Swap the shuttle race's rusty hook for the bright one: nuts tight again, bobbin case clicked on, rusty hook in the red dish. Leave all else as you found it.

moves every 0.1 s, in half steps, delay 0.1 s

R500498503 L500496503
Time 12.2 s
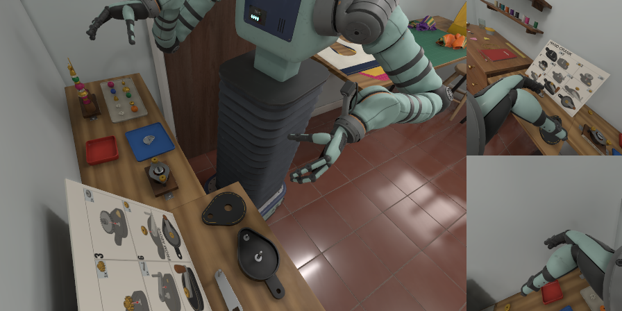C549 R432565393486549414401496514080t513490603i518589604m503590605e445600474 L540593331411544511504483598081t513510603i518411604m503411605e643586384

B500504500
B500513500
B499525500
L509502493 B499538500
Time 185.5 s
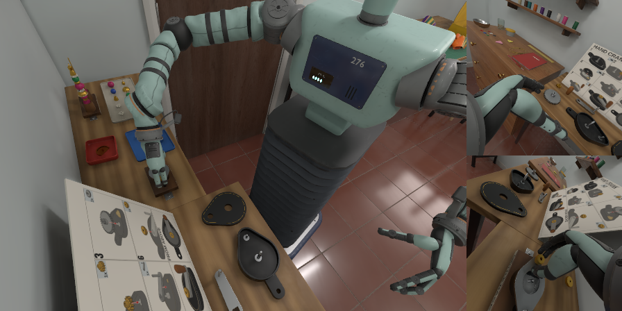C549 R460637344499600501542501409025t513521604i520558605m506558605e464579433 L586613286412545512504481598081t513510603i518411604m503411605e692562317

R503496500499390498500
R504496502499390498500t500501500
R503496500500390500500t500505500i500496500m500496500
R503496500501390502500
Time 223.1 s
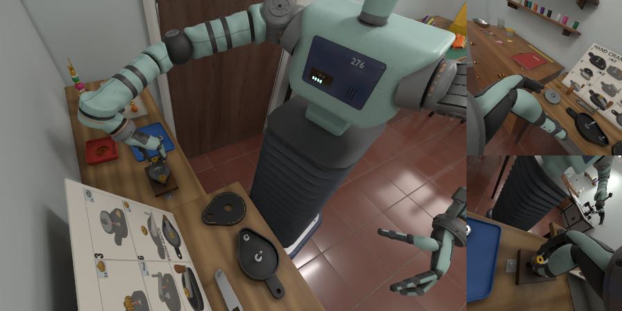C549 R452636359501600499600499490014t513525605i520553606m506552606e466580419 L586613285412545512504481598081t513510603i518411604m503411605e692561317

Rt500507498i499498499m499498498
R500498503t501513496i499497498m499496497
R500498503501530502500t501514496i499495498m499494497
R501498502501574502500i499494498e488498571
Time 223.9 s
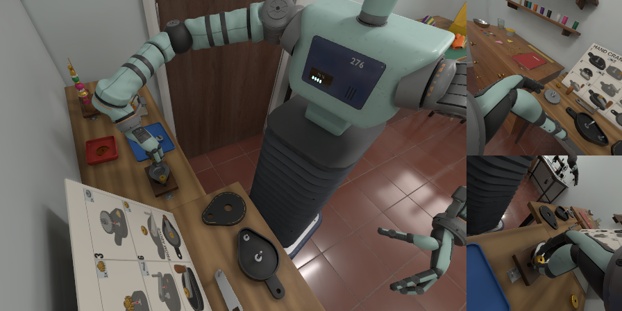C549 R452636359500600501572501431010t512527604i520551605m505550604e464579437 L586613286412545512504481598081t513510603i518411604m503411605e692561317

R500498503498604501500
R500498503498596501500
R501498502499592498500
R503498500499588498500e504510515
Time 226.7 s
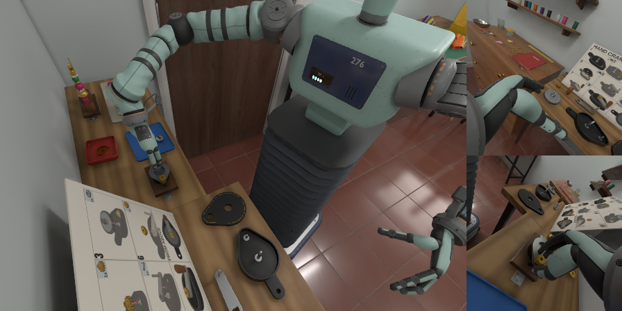C549 R452637360500600501557501418025t512520604i520558605m505558605e464578442 L586613286412545512504481598081t513510603i518411604m503411605e692561317

R503496500500390500500t500505500i500496500m500495500
R503496500500404500500i500496500m500495500
R501496502501444502500t500504500i500496500m500495500
Rt500504500i500496500m500495500
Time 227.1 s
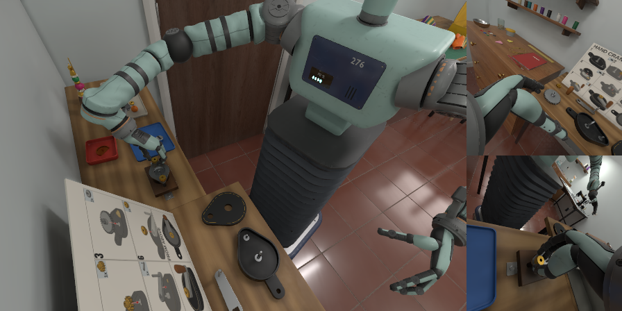C549 R452636359501600499599499488017t512524604i520555605m505554605e466580419 L586613286412545512504481598081t513510603i518411604m503411605e692561317

Rt500499500i500496500m500495500
Ri500495500m500499500
Rt500503499i499500500m500499499
Rt501509498i499498499m500496498
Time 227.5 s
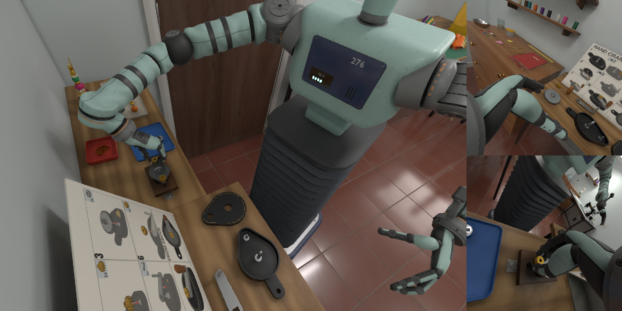C549 R452636359500600500600500491014t512524605i520550606m506551606e466580418 L586613286412545512504481598081t513510603i518411604m503411605e692561317

R498498501500532500500t501512497i499497498m500495497e494498528
R501498502500578500500
R500498503500602500500i499495498m499495498
R500496503498608501500t501511497e493488600
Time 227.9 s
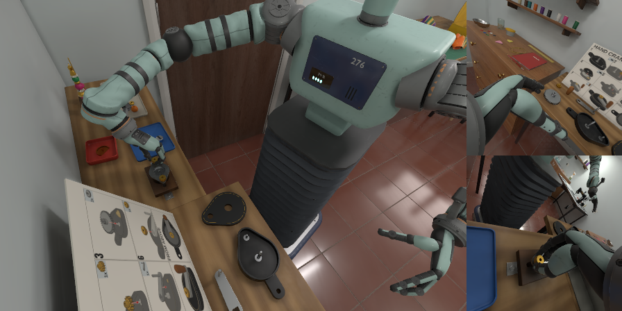C549 R452637359500600501593501463011t512527604i520551605m506550605e464580426 L586613285412545512504481598081t513510603i518411604m503411605e692561317

R500496503498610501500t502512496i499494498m499494498
R500498503500610500500
R500498500499604498500m500493497
R501498502497596500500
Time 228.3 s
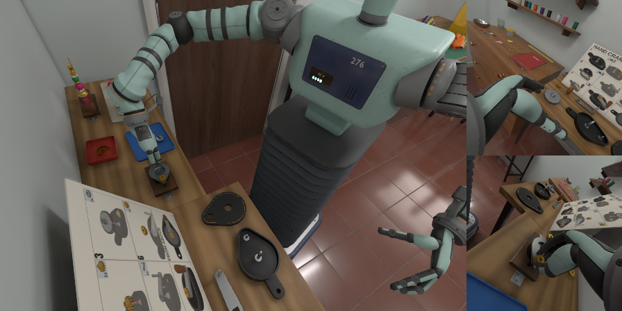C549 R452637359500600502527502404010t513528604i520551605m505550605e464573448 L586613286412545512504481598081t513510603i518411604m503411605e692561317

R502498503497590500500
R503498500497588500500e504510512
R503496500500590500500
R501496502500598500500
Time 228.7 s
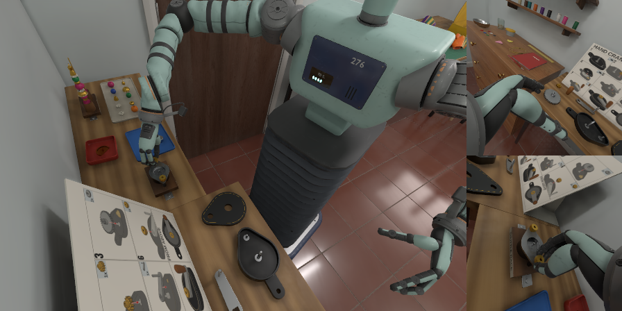C549 R452637359501600501459501409010t512527604i520551605m505550605e464573451 L586613286412545512504481598081t513510603i518411604m503411605e691561317

R500496500498606501500
R500496500500610503500
R500496500501610502500
R500498500503608500500
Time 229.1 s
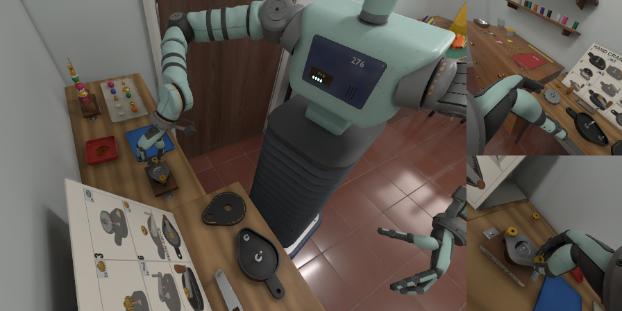C549 R452637359501600499410501456010t512527604i520551605m505549605e464579443 L586613286412545512504481598081t513510603i518411604m503411605e691561317

R501496502503604500500t501510497i499496499m500496499
R501496502502570503500t500504499i500499500m500499500
Rt500499500i500501500m500501500
R500496503502472499500t501499500i500502500
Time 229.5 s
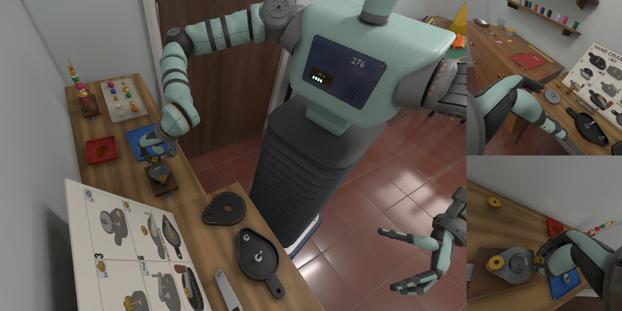C549 R452637359500600499403500526011t511526604i520550605m505550605e465582427 L586613286412545512504481598081t513510603i518411604m503411605e691561317

R500498503502428499500t502498500i500502500m500501499e495498558
R500498503500406500500t501498500i500503500m500502500
R500498503500402500500t500496500i500504500m500504500
R501496502500400500500
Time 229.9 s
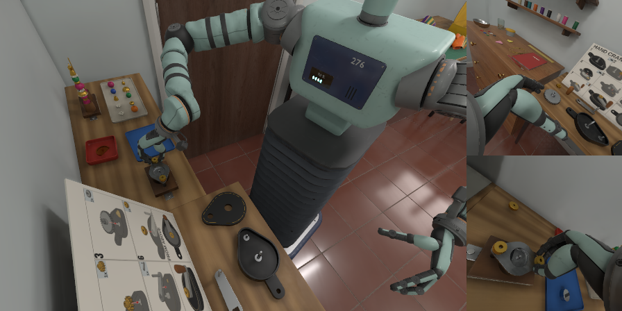C549 R452637359501600500402501482016t512524604i520553605m505552605e464581437 L586613286412545512504481598081t513510603i518411604m503411605e692561317

R501496502500400500500t500498500i500503500m500505500
R500498503499402498500
R500498503499402498500i500502500
R500498503499404498500
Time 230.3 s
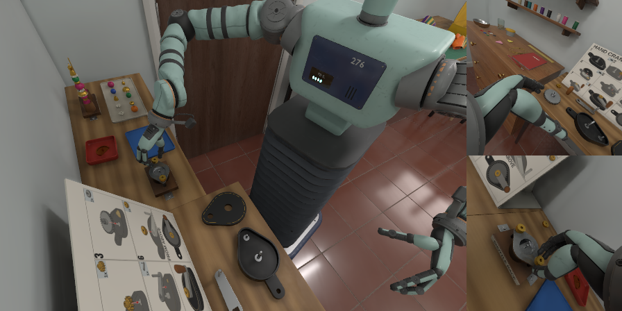C549 R452637359500600501448501414023t512521604i520557605m505557605e465574452 L586613286412545512504481598081t513510603i518411604m503411605e692561317

R498496501499406498500m500501500
R498496501499406498500
R500496500499404498500
R503496500499402498500
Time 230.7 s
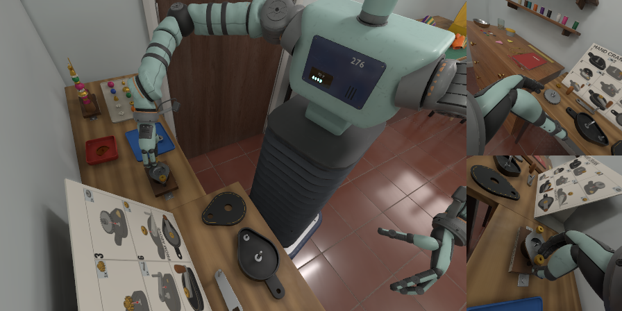C549 R452637359500600501509502400024t512521604i520558605m505558605e464573450 L586613286412545512504481598081t513510603i518411604m503411605e691561317

R503496500499400498500t501501500m500499500
R503496500499402498500t501504500i500497500m500496500
R503496500500404500500
R501496502501434502500t500504500m500496500
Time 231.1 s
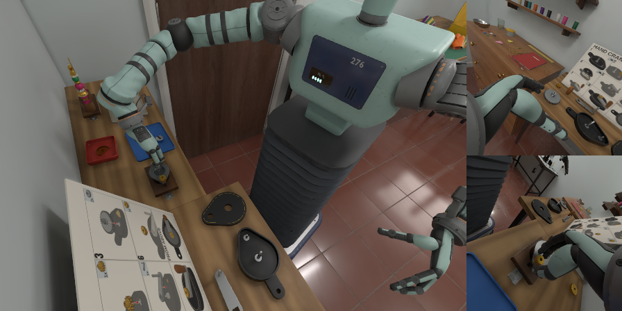C549 R452637359501600500580500440021t513523604i520557605m505556605e464581432 L586613286412545512504481598081t513510603i518411604m503411605e692561317

R501498502501474502500t500503500i500497500m500496500
Rt500503500i500497500m500496500
Rt500499500m500496500
Ri500497500m500496500
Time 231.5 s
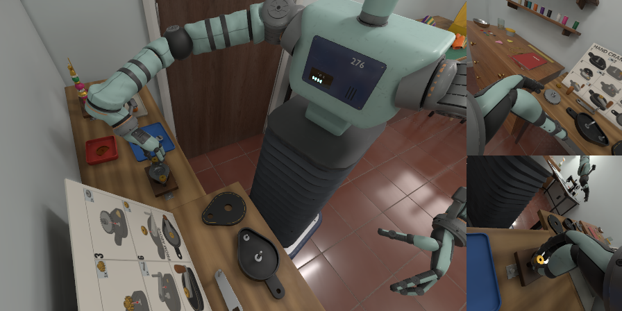C549 R452636359500600500591500458015t513525604i520554605m505552605e464581428 L586613286412545512504481598081t513510603i518411604m503411605e692561317

Rt500498500i500497501m500501500
R501496502500504500500i500497500
R501496502500510500500t500501500i499500500m500498499
R500498503500524500500t501507499i499499499m500495499
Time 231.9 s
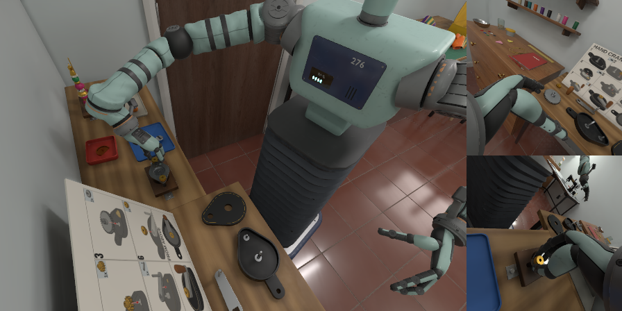C549 R452636359500600500590500456015t513524604i520551605m505552605e464581429 L586613286412545512504481598081t513510603i518411604m503411605e692561317

R500498503500544500500t501510498i499497499m500494498e497492541
R501496502498560501500m500495498
R500496503498566501500t501510497i499495498m500494498
R500496503500566500500t501512496i499494498m499493497
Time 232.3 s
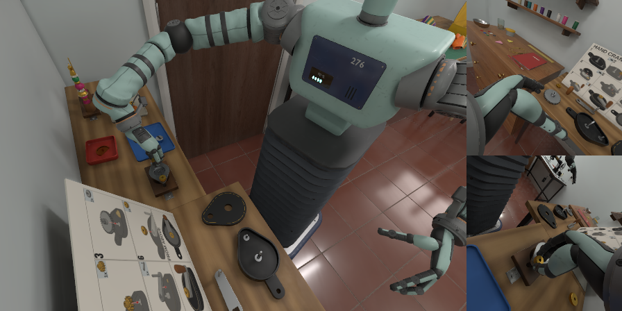C549 R452636359500600501573501431011t513526604i520551605m505550605e464579437 L586613286412545512504481598081t513510603i518411604m503411605e692561317

R501496502499566498500t502514495i499493497
R501496502499568498500t502515495i499492497m499491496
R501496502500568500500t502512496i499494498m500493497
R501498502500566500500i499495498
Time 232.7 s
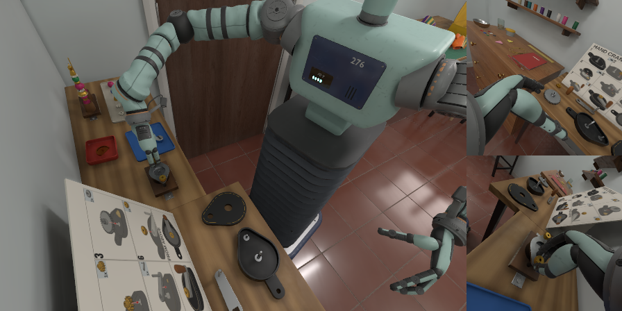C549 R452637359500600501523501403010t511527604i520550605m505549605e464574449 L586613286412545512504481598081t513510603i518411604m503411605e692561317

R501496502500566500500t503512496
R501496502500566500500t504514496i498494498
R501496502500566500500t504515495i498493498m500492496
R501496502500566500500t505517494i498492498m500491496
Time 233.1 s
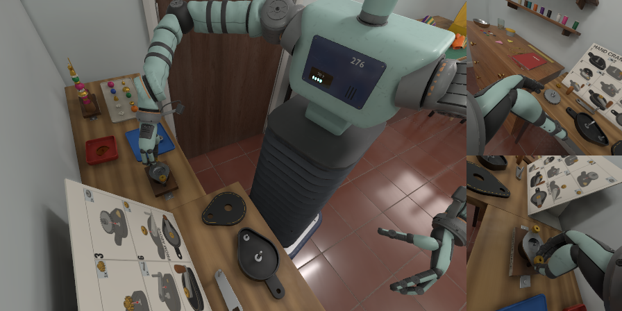C549 R452637359501600501474501404010t511527604i520550605m505549605e464571451 L586613286412545512504481598081t513510603i518411604m503411605e691561317

R501496502498568501500i498492497m499490495
R501496502500568503500t506517494
R501496502501568502500
R500496503500568500500
